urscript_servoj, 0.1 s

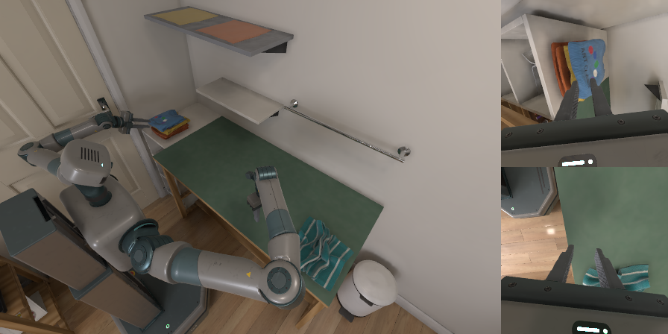R joints 129 65 -115 120 -71 92 -24, 475 -370 153, 0 0 -100, 97 -25 0, 45. L joints 109 111 -103 125 -114 43 -66, 506 609 131, 85 3 -53, 53 2 85, 25. Torso joints 536. Base. Camera 57 -659 995, 52 45 -73, 67 -75 2
servoj([2.2461, 1.1374, -1.9986, 2.0969, -1.2450, 1.6026, -0.4138]) # right
rq_move(165) # right
servoj([1.9053, 1.9417, -1.7934, 2.1813, -1.9816, 0.7523, -1.1477]) # left
rq_move(206) # left
set_torso([0.536])
set_base([0.000, 0.000, 0.0000])

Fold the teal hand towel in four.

servoj([2.2404, 1.1351, -1.9943, 2.0980, -1.2457, 1.6019, -0.4536]) # right
servoj([1.8986, 1.9164, -1.7558, 2.2034, -1.9569, 0.8275, -1.1298]) # left
rq_move(196) # left
set_base([0.000, 0.000, -0.0001])
